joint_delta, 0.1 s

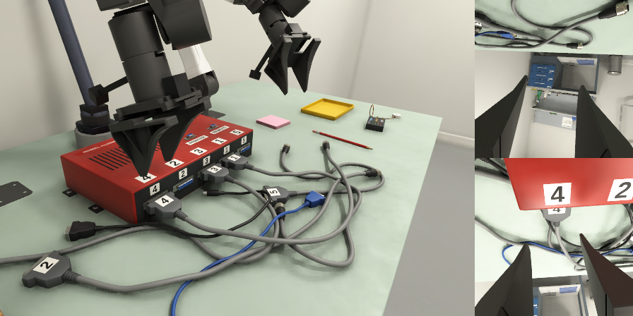R joints 35 4 102 56 99 25, 332 -119 111, 34 4 -94, -15 99 -2, 55. L joints -10 -26 129 31 64 -24, 362 296 153, 71 -32 -63, 42 91 2, 57. Camera 665 -405 334, -49 75 -44, 82 56 5

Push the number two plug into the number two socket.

R440429582472474415499 L500500500500500500499
